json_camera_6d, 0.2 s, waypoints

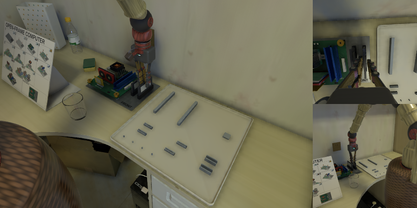R -52 -99 881, 1 74 68, 81 40 -44, 15. Base. Camera 1379, 0 -73 -68
{"arm": {"position": [-0.052, -0.099, 0.881], "rotation": [0.591, -0.549, 0.591, 0.806, 0.395, -0.440], "gripper": 0.015}, "base": [0.000, 0.000, 0.000]}

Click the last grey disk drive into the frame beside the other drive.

{"arm": {"position": [-0.052, -0.099, 0.880], "rotation": [0.592, -0.549, 0.591, 0.806, 0.396, -0.440], "gripper": 0.015}, "base": [0.000, 0.000, 0.000]}
